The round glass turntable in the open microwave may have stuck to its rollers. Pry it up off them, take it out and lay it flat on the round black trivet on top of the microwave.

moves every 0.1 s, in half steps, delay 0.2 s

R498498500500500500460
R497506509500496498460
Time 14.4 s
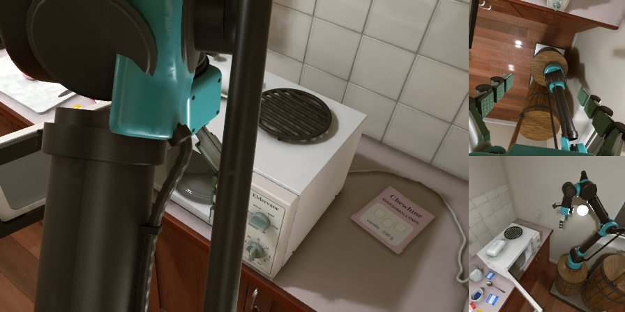C543 R490595328500600500581500442116

R497520521501492494460
R498536537503486491460
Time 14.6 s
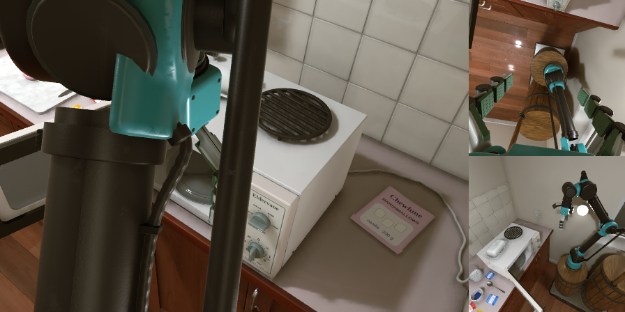C543 R490595328500600500581500442116

R497550553502478487460
R495560566503474483460
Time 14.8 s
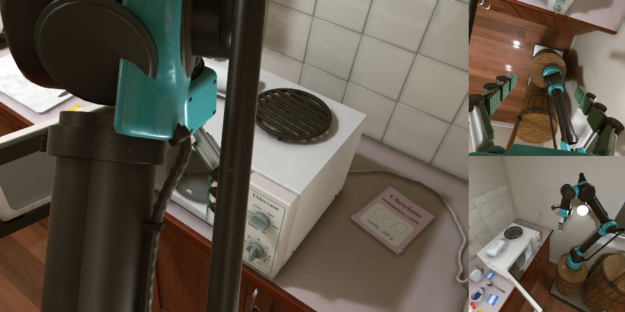C543 R490598331503600501584498445101

R494566572503472483460
R494570574503470483465
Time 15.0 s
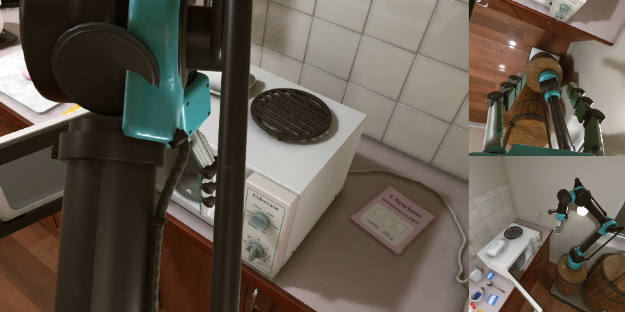C543 R490604338509600502588493453072

R494570574505470483500
R494570570505470483500
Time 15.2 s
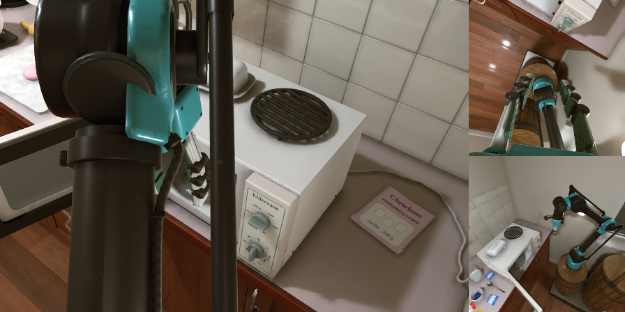C543 R490612346515599504592487463043

R495572568503468481500
R493574568503468481500
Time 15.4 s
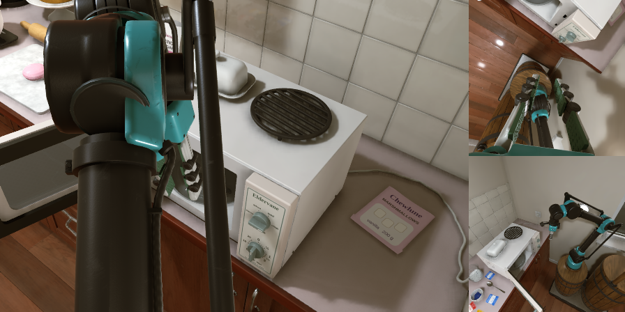C543 R489623356523597508595480477030

R491574564505470483500
R492574562505470483500
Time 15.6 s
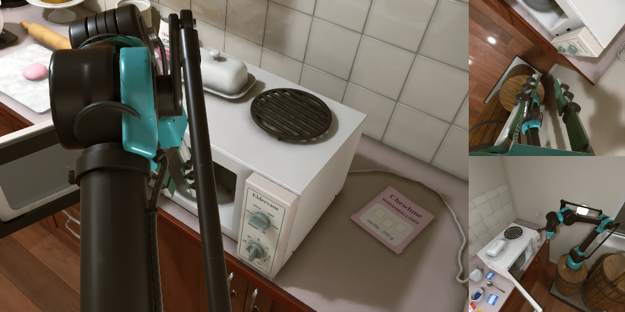C543 R489629362527596511596474486030

R492574560505470483500
R490574559505470483500
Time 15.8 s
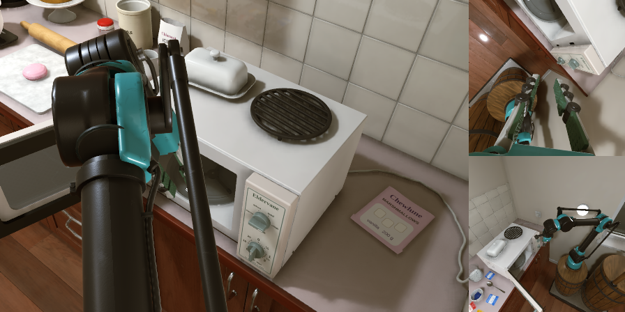C543 R488638369532593516595468497030

R489574557503468481500
R489574557503468481500
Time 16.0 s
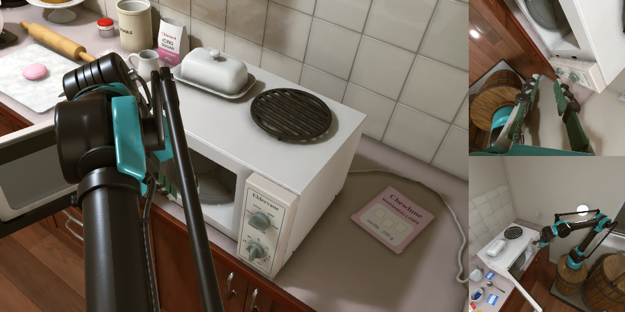C543 R487647376537591521592461507030

R487576555503470483500
R489576557505470483500
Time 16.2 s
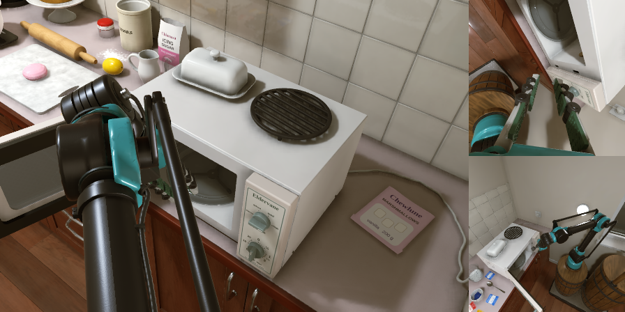C543 R486655383541587527587454518030

R489574557505470483500
R487574557503468483500
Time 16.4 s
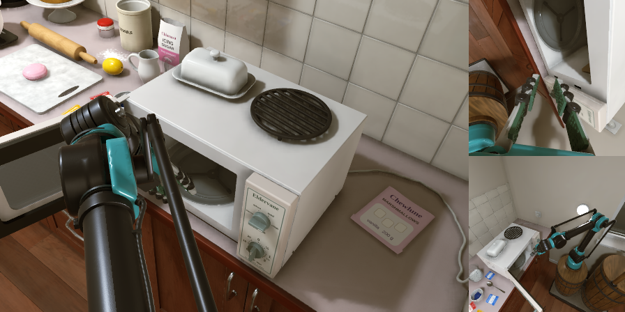C543 R484664389543584532581448527030

R487574557503468483500
R489572557503470483500
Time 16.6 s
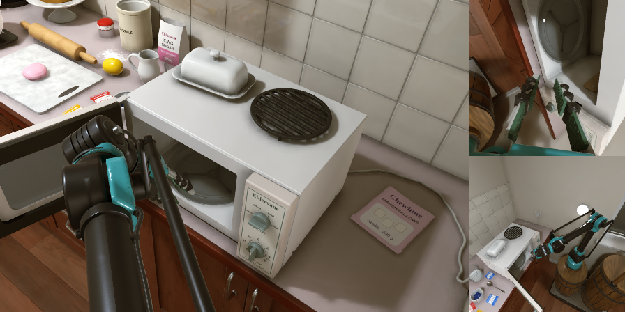C543 R483673396545580539573442535030

R489572557503470483500
R489570553503470483500
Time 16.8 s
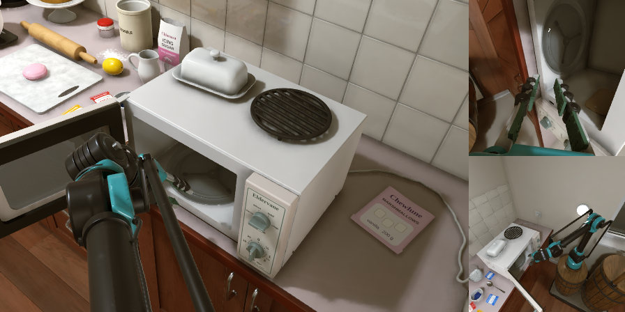C543 R482682402545577545564437543030

R490564548504472485500
R493550540502478487500
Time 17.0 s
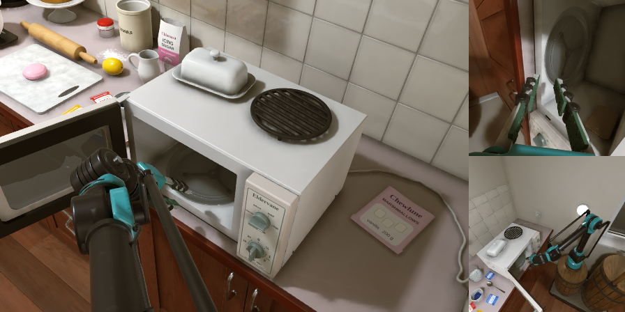C543 R481690409545573551554432549030

R495534527501486492500
R496518515499492496500
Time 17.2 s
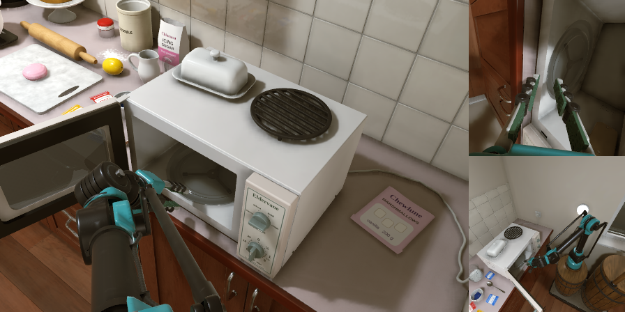C543 R480697414544570557545428553030

R499506504500496500500
hold
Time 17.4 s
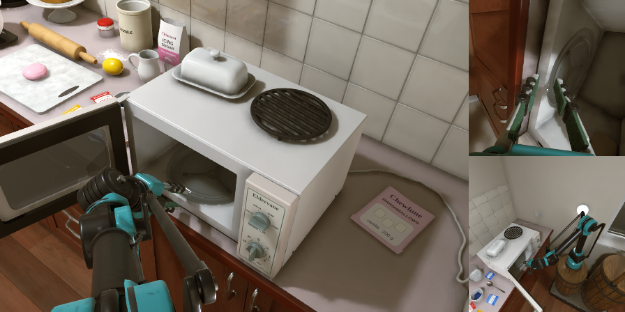C543 R479701417543568559540427555030

hold
hold
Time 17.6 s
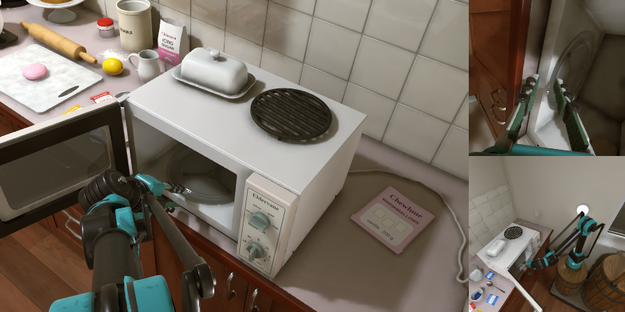C543 R479701417543568559540427555030

hold
R500496498
R500494498
hold
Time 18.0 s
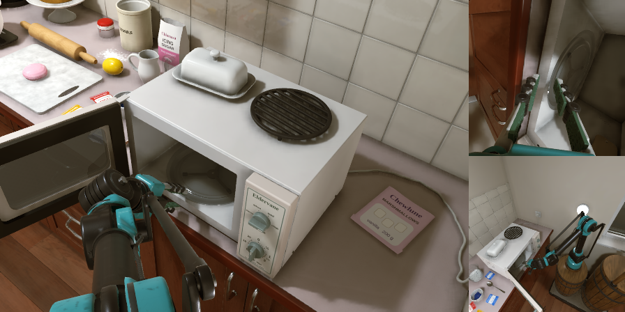C543 R479701417543568559540427556030

hold
hold
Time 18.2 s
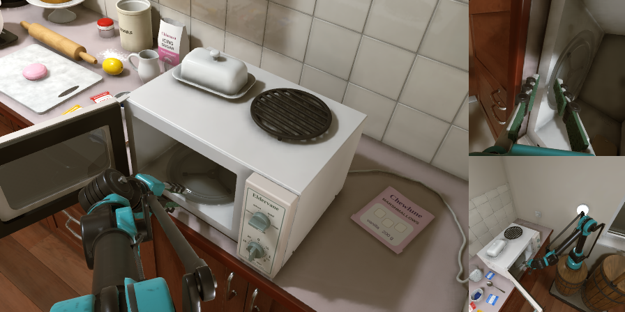C543 R479701417543568559540427556030

R507504503
R512510508
R510512509
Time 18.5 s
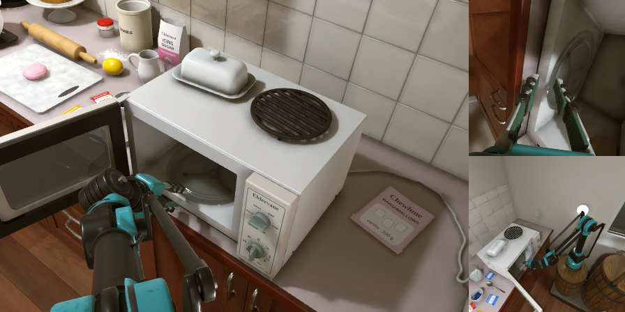C543 R479701417543568559540427556030

R505512505
R500508500
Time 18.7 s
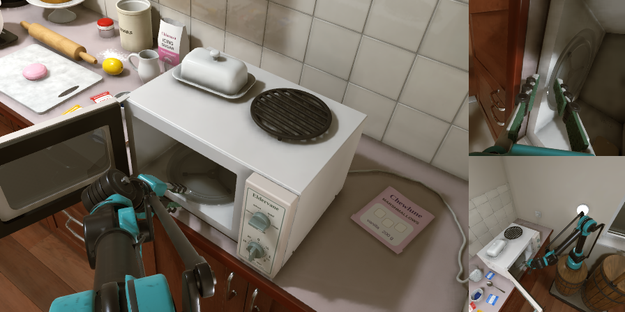C543 R481702418543568559540427555030

R497504494
R495500493
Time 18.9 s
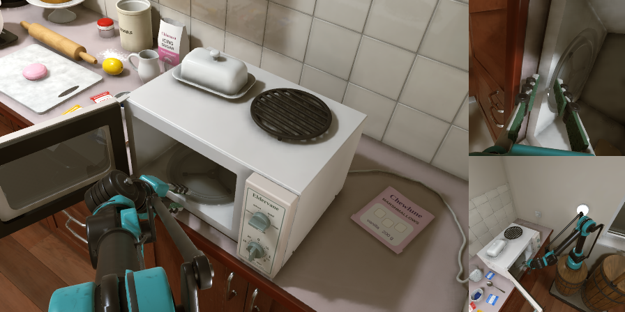C543 R481704419543568559540427555030

R494496491
R499490496
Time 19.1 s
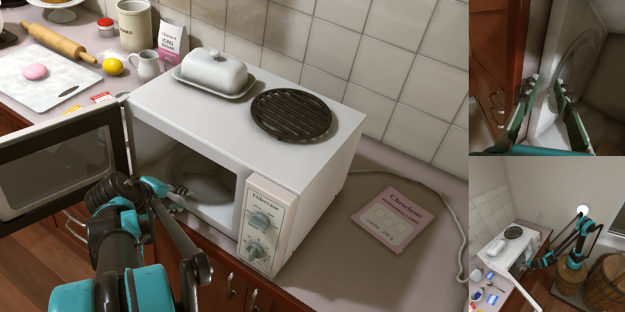C543 R481704419543568560540427555031

R505484503
R508482509
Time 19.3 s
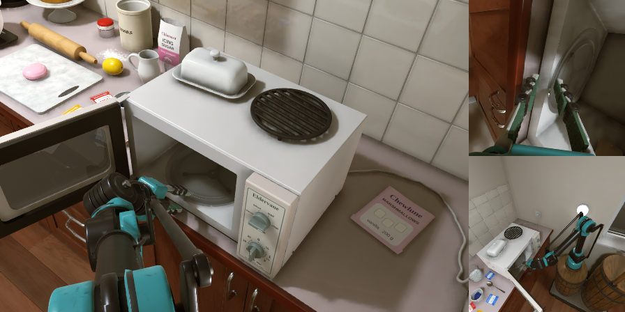C543 R481704418543568560540427555030

R508484511
R506486509
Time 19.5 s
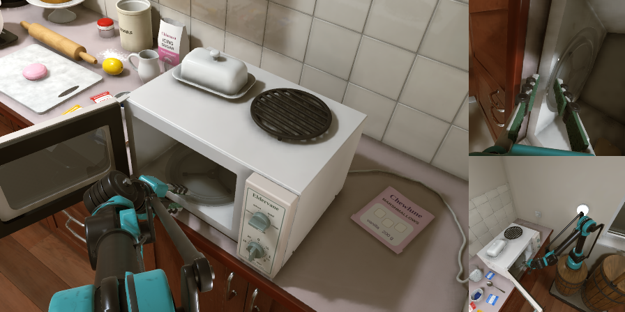C543 R481703418543568559540427555030

R503486506
R503482506
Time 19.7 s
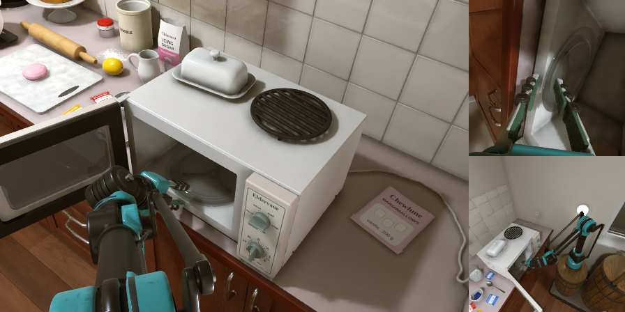C543 R482701420542569559540427556031

R505480505504500497500
R505478503505500495500
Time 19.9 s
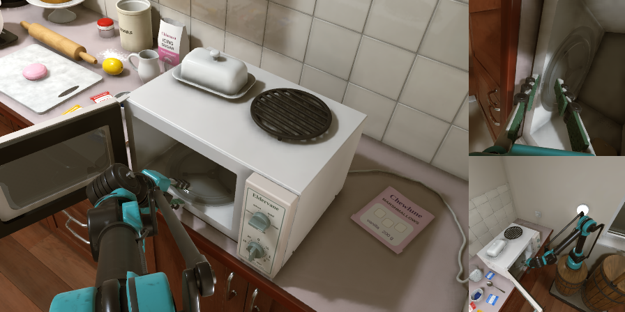C543 R482700420542569558540428556032

R505476503511500492500
R503480504516500489500
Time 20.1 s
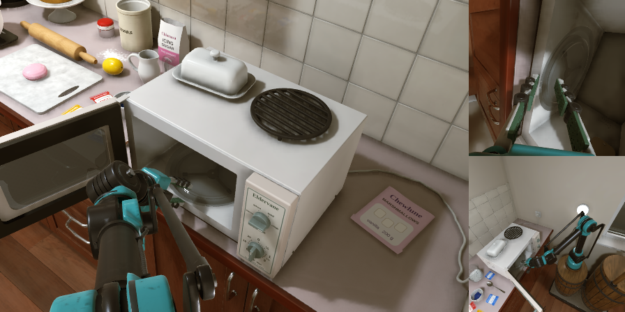C543 R482699420542569558540428556033

R500486500522500486500
R502490500524500484500
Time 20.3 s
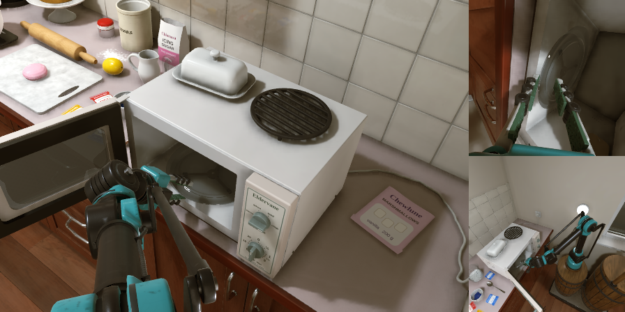C543 R482697421545565562538424553030

R502492502525500481500
R502494502527500481500
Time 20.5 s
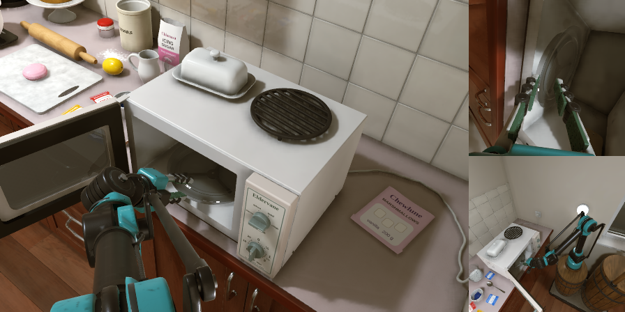C543 R482696421548557567533418546030

R502496502525500481500
R503496504522500484500
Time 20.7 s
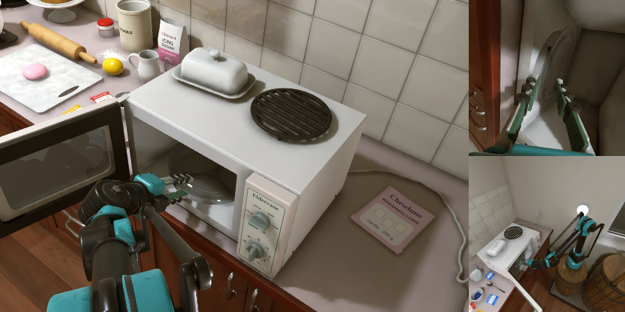C543 R483695421551549571529413540030

R505496507518500487500
R513500514514500489500
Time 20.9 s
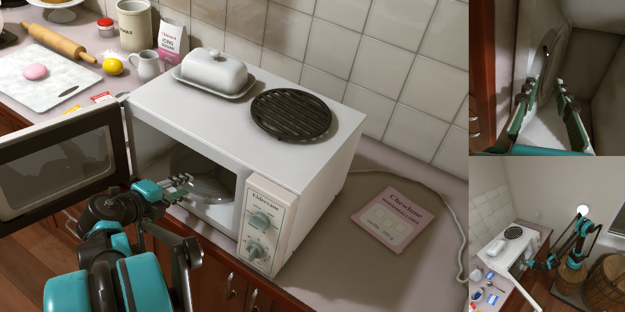C543 R483695421554538575522407531030

R520500525509500492500
R523500530
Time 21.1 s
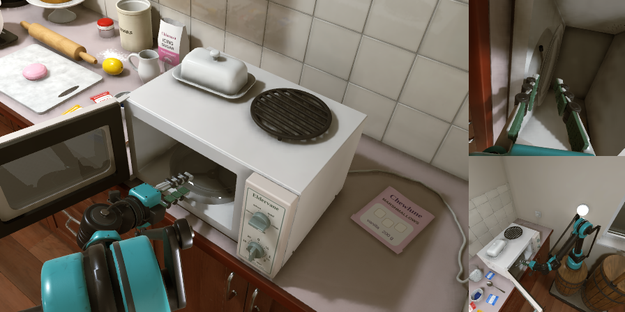C543 R483695422556530578517404524030

R526500534502502500500
R526498534
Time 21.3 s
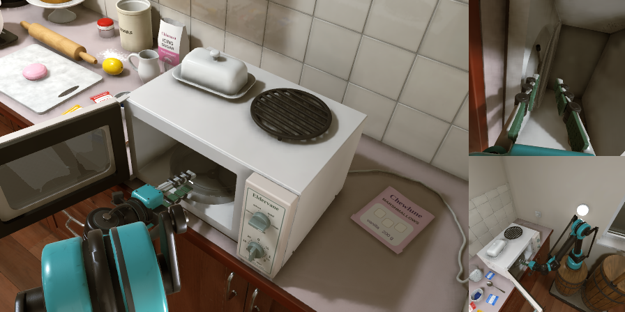C543 R486695425556525579514403520030

R523498530
R518496521
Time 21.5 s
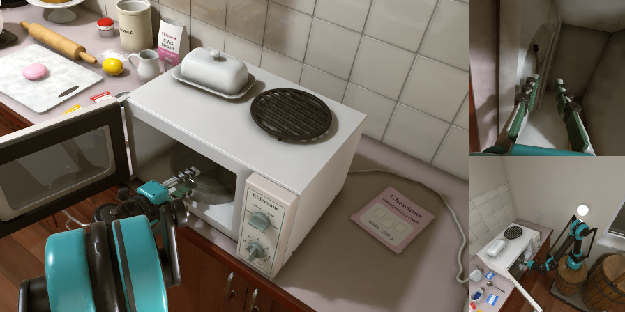C543 R489696429557525579515403520030

R513496516
R513498514502500498469
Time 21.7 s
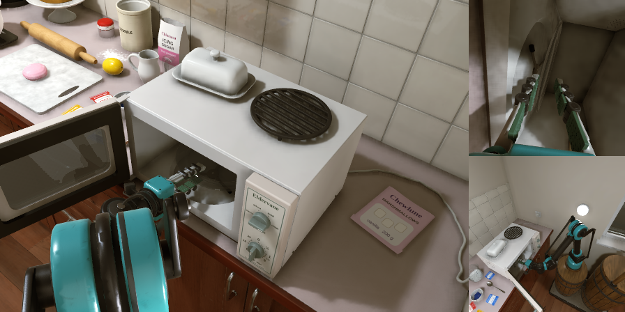C543 R491696432557525578515403520030

hold
R502496500500500500500
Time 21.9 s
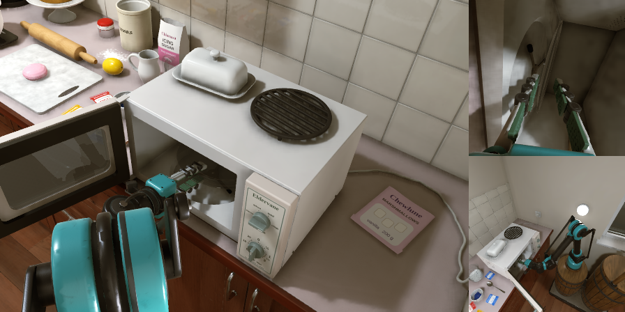C543 R491696433557525578515403520030

hold
hold
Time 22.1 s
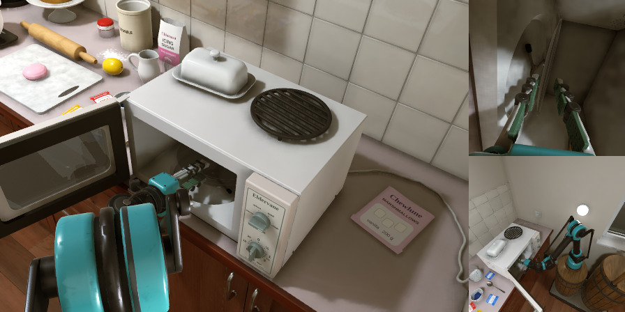C543 R492696434557524579514403520028

hold
hold
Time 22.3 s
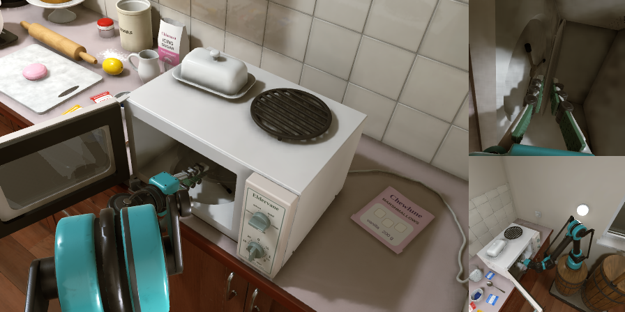C543 R492696434557525578514403520010

hold
hold
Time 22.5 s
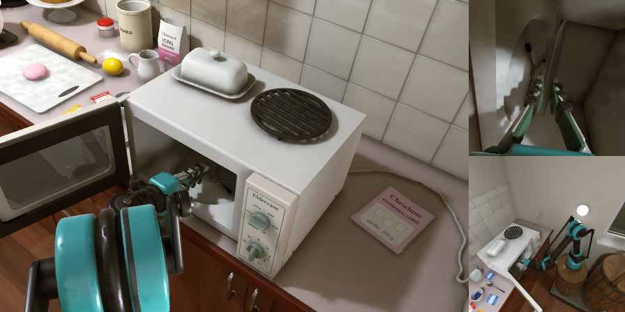C543 R492696434557525578514403520010

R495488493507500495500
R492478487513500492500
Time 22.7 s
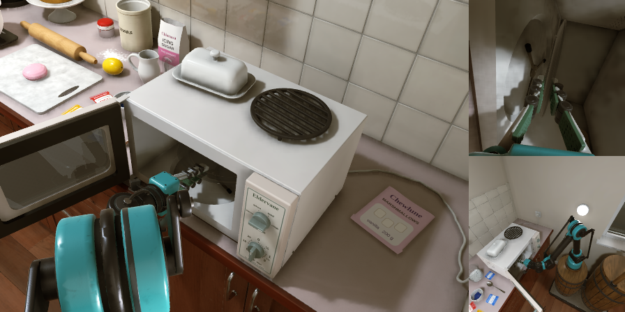C543 R492696434557525578515403521010

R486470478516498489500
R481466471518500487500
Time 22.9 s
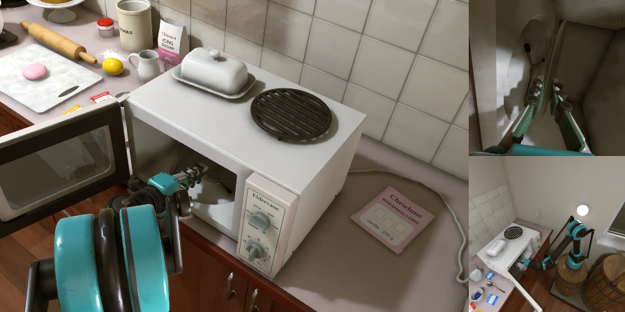C543 R492695434557522579513403518010

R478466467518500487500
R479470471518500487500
